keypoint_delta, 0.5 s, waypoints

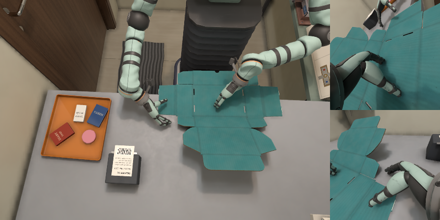R -4 896 311, 73 66 19, 13 14 -98, 81, tips 13 -11 103, 18 88 105, 4 89 105. L 247 915 380, 0 100 0, 67 -1 74, 81, tips 13 11 103, 18 -89 104, 3 -89 105. Base. Camera 1779, -1 94 33, 100 1 0

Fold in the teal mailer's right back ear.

R500502496500500500500500500t500500500i501499500m500500500 L497512496507494509506504510t500499500i500500500m503495501 B500500500
